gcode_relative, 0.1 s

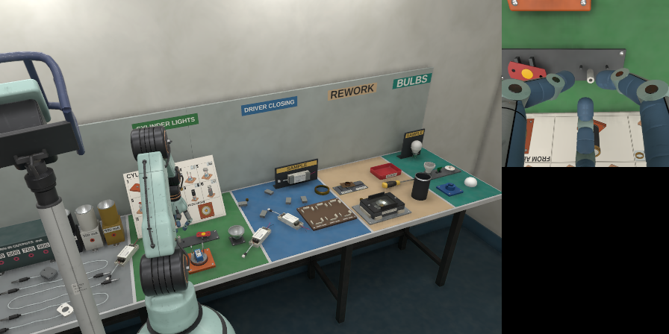R 439 -89 110, -1 0 -100, 50 87 -1, 26, tips 0 -21 146, 18 10 146, -18 11 146. Base. Camera -834 -16 1082, 83 -26 -49, -33 -94 -5

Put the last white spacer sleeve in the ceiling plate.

G91 G1 X9.6 Y1.7 Z-11.5 A-0.1 B-0.2 C0.0 S25.9
